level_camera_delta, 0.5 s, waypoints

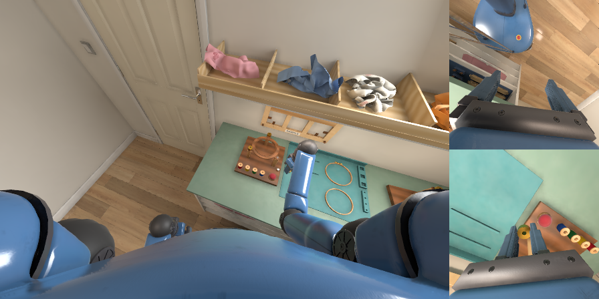R 366 775 367, 0 100 0, -93 0 -36, 26. L -212 789 60, 0 100 0, -100 0 0, 94. Base. Camera 1735, 0 84 55, 100 0 0

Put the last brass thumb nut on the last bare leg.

R480482540500458501491 L500500500 B500501500
